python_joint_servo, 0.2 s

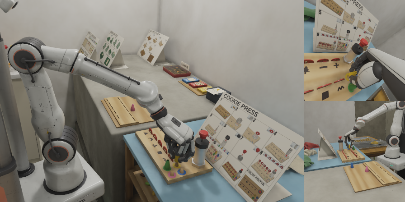R joints 31 -16 132 -44 40 42, 425 -279 894, 0 -3 -100, 50 -87 2, 11, tips 21 50 176, 34 81 178, 9 82 178, -15 61 79, -31 60 72. Torso joints 356. Base. Camera -196 -792 1520, 60 67 -44, 76 -65 6
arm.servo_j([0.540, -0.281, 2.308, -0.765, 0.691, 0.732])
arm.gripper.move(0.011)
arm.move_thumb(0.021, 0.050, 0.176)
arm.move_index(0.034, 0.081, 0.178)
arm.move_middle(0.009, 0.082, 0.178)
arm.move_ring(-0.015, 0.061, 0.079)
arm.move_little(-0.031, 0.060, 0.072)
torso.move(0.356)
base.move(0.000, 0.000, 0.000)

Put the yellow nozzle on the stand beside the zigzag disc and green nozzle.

arm.servo_j([0.523, -0.284, 2.343, -0.849, 0.657, 0.836])
arm.gripper.move(0.000)
arm.move_thumb(0.024, 0.073, 0.168)
arm.move_index(0.031, 0.068, 0.174)
arm.move_middle(0.008, 0.071, 0.173)
arm.move_little(-0.030, 0.059, 0.072)
